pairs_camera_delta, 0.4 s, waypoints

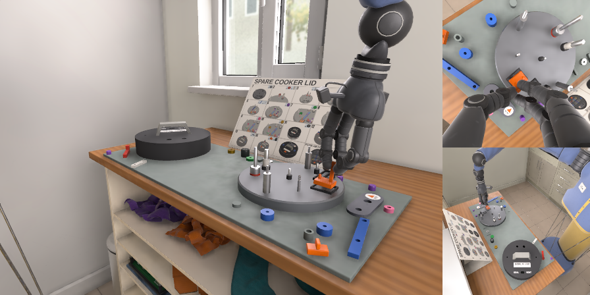R 240 33 562, -10 89 44, -8 -45 89, 0, tips 0 -9 176, 15 11 178, -15 6 176. Base. Camera 278, -1 -96 -27

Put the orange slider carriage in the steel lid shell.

position x=+0 y=+3 z=+0 rotation rx=+0.2 ry=-0.2 rz=+0.6 thumb thumb_x=+0 thumb_y=+6 thumb_z=-2 index index_x=+0 index_y=-7 index_z=-2 middle middle_x=+0 middle_y=+0 middle_z=+0 | base forward=+0 left=+0 turn_left=+0.0
